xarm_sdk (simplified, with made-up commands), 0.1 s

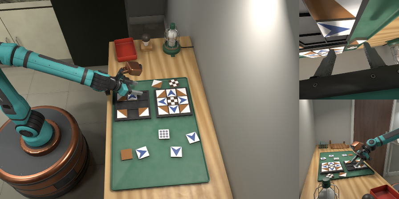R 736 36 921, 73 30 -61, -38 92 0, 62. Camera 843 -811 1935, -3 61 -80, 100 1 -3
arm.set_servo_cartesian([736.4, 35.9, 920.6, 179.9, 52.3, -157.7])
arm.set_gripper_position(480)

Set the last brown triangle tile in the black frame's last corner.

arm.set_servo_cartesian([759.0, 51.1, 921.2, 179.8, 52.2, -145.8])
